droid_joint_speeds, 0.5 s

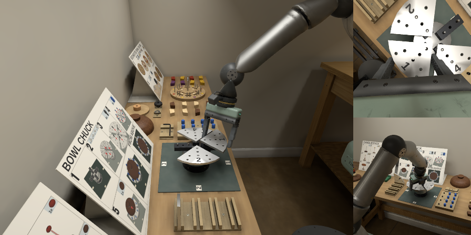R joints 40 37 32 101 -2 39 -68, 585 -86 106, 20 26 -94, 81 -58 0, 86. Torso joints 498. Base. Camera 715 541 556, 1 -87 -50, -100 0 -2

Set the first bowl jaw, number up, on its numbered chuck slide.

[-0.01, 0.03, -0.01, 0.01, -0.01, -0.04, 0.00, 0.35, 0.000, 0.000, 0.000, 0.000]
